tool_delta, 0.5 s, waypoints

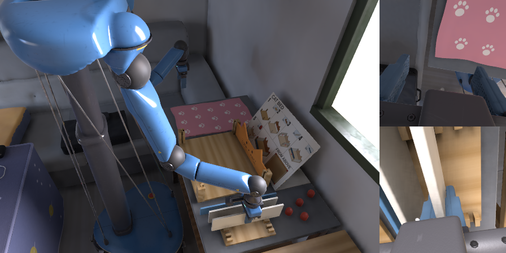R 237 1020 570, 0 100 0, 23 0 -97, 12. L -49 880 1392, 0 100 0, 26 0 -97, 94. Base. Camera 1082, 0 67 75, 100 0 0

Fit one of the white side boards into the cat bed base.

R491459403500500501488 L500499499 B500500500
